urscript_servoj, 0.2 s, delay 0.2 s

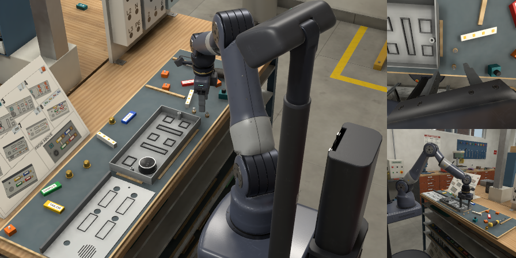R joints 47 44 78 1 59 -67, 402 -361 75, 0 1 -100, 34 -94 -1, 59. Torso joints 542. Base. Camera -318 1062 1293, 36 -68 -64, -89 -46 -2
servoj([0.8153, 0.7604, 1.3657, 0.0090, 1.0253, -1.1628])
rq_move(119)
set_torso([0.542])
set_base([0.000, 0.000, 0.0000])

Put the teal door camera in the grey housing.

servoj([0.9499, 0.9204, 1.0697, 0.0040, 1.1589, -1.1809])
set_base([0.000, 0.000, 0.0003])
